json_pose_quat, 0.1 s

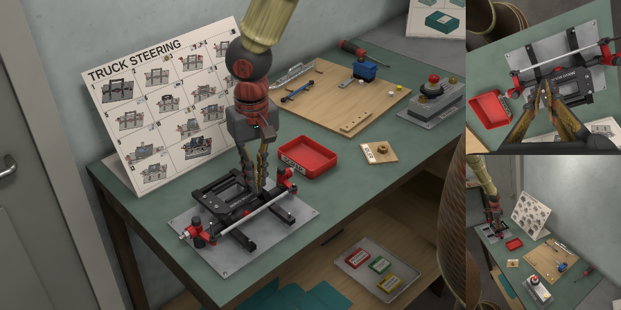R 446 342 958, 0 -1 -100, 20 98 -1, 11. Base. Camera -200 773 1621, 68 -40 -61, -55 -83 -7
{"arm": {"position": [0.446, 0.342, 0.958], "rotation": [0.001, 0.103, 0.995, -0.003], "gripper": 0.011}, "base": [0.000, 0.000, 0.000]}

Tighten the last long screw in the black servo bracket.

{"arm": {"position": [0.446, 0.340, 0.957], "rotation": [-0.002, -0.080, 0.997, 0.000], "gripper": 0.013}}
